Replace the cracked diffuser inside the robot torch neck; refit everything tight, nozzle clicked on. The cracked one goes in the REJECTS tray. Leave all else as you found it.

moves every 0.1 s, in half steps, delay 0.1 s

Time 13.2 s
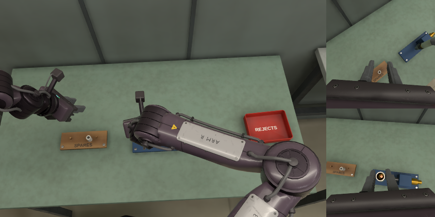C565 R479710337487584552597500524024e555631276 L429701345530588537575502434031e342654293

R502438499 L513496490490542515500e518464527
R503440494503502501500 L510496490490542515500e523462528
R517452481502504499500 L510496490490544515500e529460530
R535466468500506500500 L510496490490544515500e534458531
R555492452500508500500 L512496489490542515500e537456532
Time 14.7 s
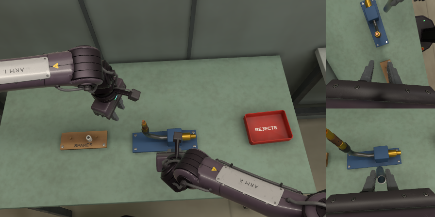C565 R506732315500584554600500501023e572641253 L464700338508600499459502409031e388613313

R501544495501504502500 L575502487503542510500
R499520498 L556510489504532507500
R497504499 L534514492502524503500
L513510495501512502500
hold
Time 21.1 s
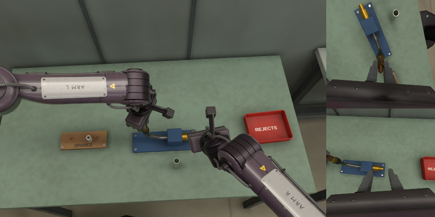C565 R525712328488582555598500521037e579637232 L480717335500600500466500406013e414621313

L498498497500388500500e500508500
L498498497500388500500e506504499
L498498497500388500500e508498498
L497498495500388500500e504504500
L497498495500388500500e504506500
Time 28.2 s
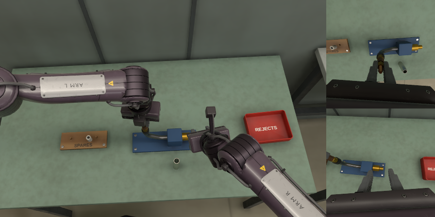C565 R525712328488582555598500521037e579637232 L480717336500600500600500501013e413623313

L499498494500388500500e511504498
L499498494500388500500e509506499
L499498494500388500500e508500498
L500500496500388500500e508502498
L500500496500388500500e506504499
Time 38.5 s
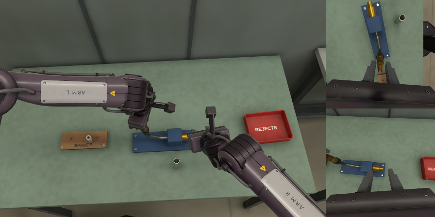C565 R525712328488582555598500521037e579637232 L480716335500600500465500406023e418609307

L498500497500604500500
L496498498500564500500
L496498498500522500500
hold
hold
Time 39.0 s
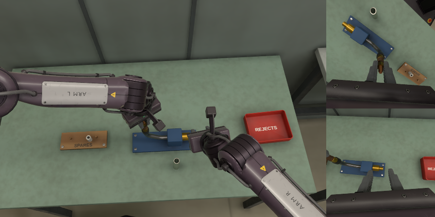C565 R525712328488582555598500521037e579637232 L480716335500600500417500444013e420608306

hold
hold
L496500498500450500500
L496500498500402500500
L496500498500390500500
L496500498500388500500
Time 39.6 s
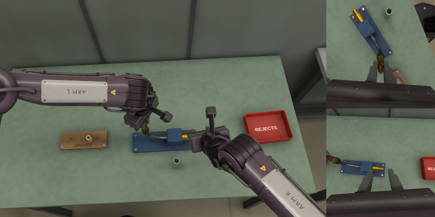C565 R525712328488582555598500521037e579637232 L480716335500600500452500412013e418610308

L496500498500386500500
L496500498500386500500
L495498496500388500500
L497498495500388500500
L497498495500388500500e499524505
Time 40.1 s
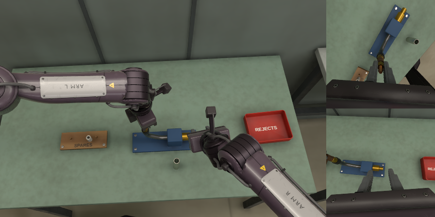C565 R525712328488582555598500521037e579637232 L480716336500600500556500417013e414620312

L497500495500388500500e505512501
L497500495500386500500e506502499
L497498495500388500500e504506500
L499498494500388500500e509508499
L499498494500388500500e511504498
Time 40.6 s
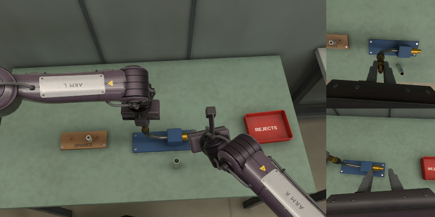C565 R525712328488582555598500521037e579637232 L480716336500600500599500512013e412623313

L499498494500388500500e512500497
L499498494500388500500e506502499
L499498494500388500500e508500498
L500498496500388500500e511504498
L500498496500388500500e509506499
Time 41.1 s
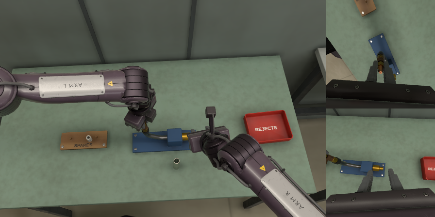C565 R525712328488582555598500521037e579637232 L480716336500600500535500594013e412622313

L500498496500388500500e508500498
L500498496500388500500e510498497
L500498496500388500500e506504499
L501498497500388500500e506504499
L501500497500396500510e504506500
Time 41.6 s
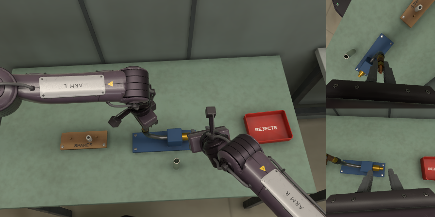C565 R525712328488582555598500521037e579637232 L480716335500600500433500575013e413623313

L501500497500436500500
hold
L499500498500498500500
hold
hold
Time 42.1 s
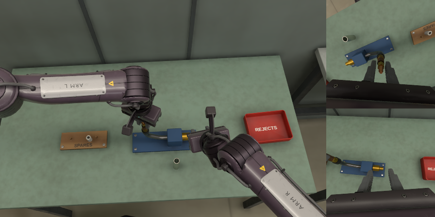C565 R525712328488582555598500521037e579637232 L480716335500600500410500543023e413624313

hold
hold
hold
hold
hold
L496498498
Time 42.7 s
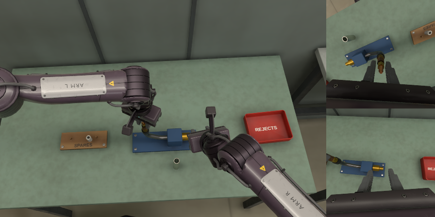C565 R525712328488582555598500521037e579637232 L480716335499600500410499543023e413624313

hold
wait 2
L497498499499548498500
L497498499499596498500
L498498497500612500500e516470488
L498498497500612500500
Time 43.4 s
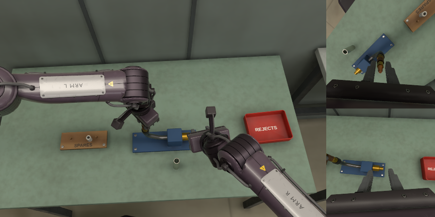C565 R525712328488582555598500521037e579637232 L480716335500600500440500580023e413622313

L496498498500612500500
L496500498500612500500e517472486
L497498499501612497500
L497498499501612497500e520468482
L496498498500612500500e519478485
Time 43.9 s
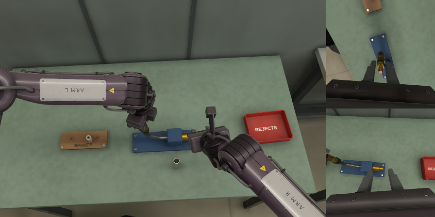C565 R525712328488582555598500521037e579637232 L480716335500600500543500590023e416613309

L498498497500612500500e513498495
L499498498500612500500e504504500
L497498499500612500500e504504500
L497498499500612500500e503504501
L496498498499612498500e503504501
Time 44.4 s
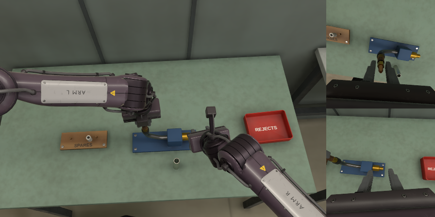C565 R525712328488582555598500521037e579637232 L480716335499600500600501504023e418609307

L498498497499612498500e503504501
L498498497502614499500e503504501
L497500499502614499500e503504501
L497500499500612500500e504504500
L497498499500612500500e508502498
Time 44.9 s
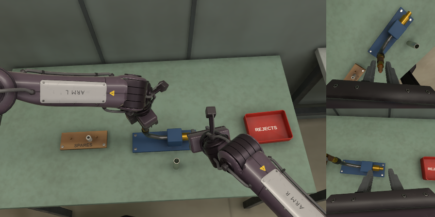C565 R525712328488582555598500521037e579637232 L480716335500600500549500413023e418609308

L498498497500614500500e508500498
L498498497500612500500e504502500
L496500498500612500477e503506501
L495500499500612500500e503506501
L496498498500604500500
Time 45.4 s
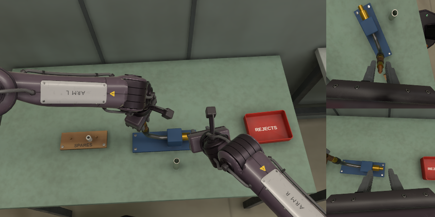C565 R525712328488582555598500521037e579637232 L480716335500600500446500416023e418609307

L497498499500564500500
L498498497500522500500
hold
hold
hold
hold
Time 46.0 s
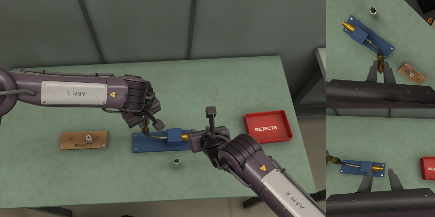C565 R525712328488582555598500521037e579637232 L480716335500600500417500444013e419607306

L496498498500452500500
L496496498500406500500
L496496498500390500500
L496496498500390500500
L496494498500390500500
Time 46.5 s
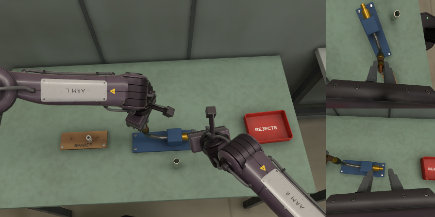C565 R525712328488582555598500521037e579637232 L480716335500600500471500404013e417612309

L496494498500392500500
L496494498500392500500
L496492498500392500500
L496492498500390500500
L496492498500390500500e504514502
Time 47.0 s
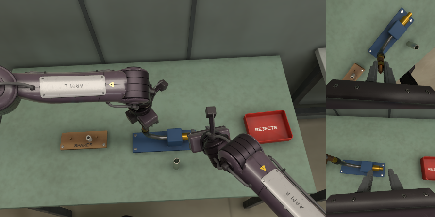C565 R525712328488582555598500521037e579637232 L480716336500600500568500427013e413621313

L498492497500392500500e510496497
L498492497500392500500e508498498
L498492497500392500500e506500499
L498492497500392500500e508498498
L498492497501392502500e508500498
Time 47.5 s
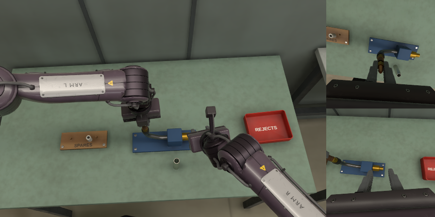C565 R525712328488582555598500521037e579637232 L480716336500600500597500523013e412622313

L496492498501390502500e510498497
L498492497500390500500e503498498
L498492497500392500500e506502499
L498492497500392500500e508498498
L498492497500392500500e506502499
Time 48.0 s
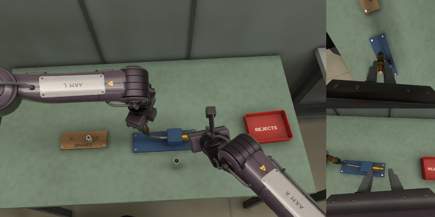C565 R525712328488582555598500521037e579637232 L480716335500600500528500596013e413622313

L498492497500392500500e506502499
L498492497500390500500e510496497
L498492497500390500500e506500499
L498492497500392500500e506502499
L496494498500392500500e503510501
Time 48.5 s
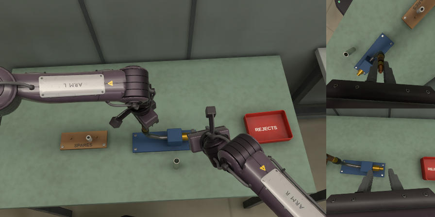C565 R525712328488582555598500521037e579637232 L480715335500600500430500571013e413622313

L495500499500398500500
L495502499500438500500
L495502499500480500500
hold
hold
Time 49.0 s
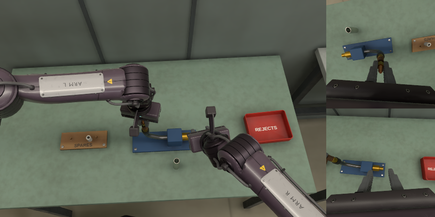C565 R525712328488582555598500521037e579637232 L480715335500600500402500520013e412625314

hold
hold
L497486499
L496474500
L482464505503504501500e496462493
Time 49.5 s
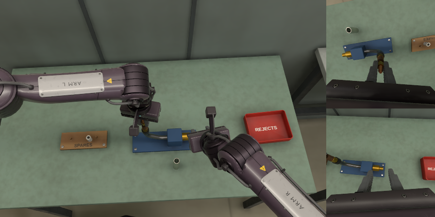C565 R525712328488582555598500521037e579637232 L480714336500600500402500520013e412625314

L465460515506510503500e483448491
L438470529509516504500e464464498
L417488541512518505500e444480502
L408498548514518504500e435486503
R494496501 L406500549513518506500e437488499
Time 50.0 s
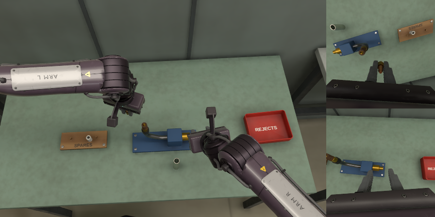C565 R525712328488582555598500521037e579637232 L465707343497600509405495532013e402615313

R483496498 L408502548513518506500e440488495
R466494497 L407502547515520505500e437494495
R441492494 L407500547515520505500e432502493
R421490495 L405502548515518505500e434502489
R410488496 L408502548514518504500
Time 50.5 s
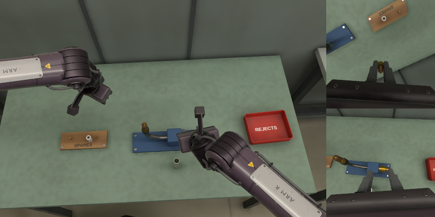C565 R516711327488582555598500521037e578637238 L439708357495597523414485548013e383613312

R407486496e467484588 L408500548512518505500
R407488495e458482591 L410500547513518506500e437514483
R408490497 L410500547515520505500e426532480
R414500503 L409500546515520505500e424540477
R423510510 L409500546515518505500e434536473
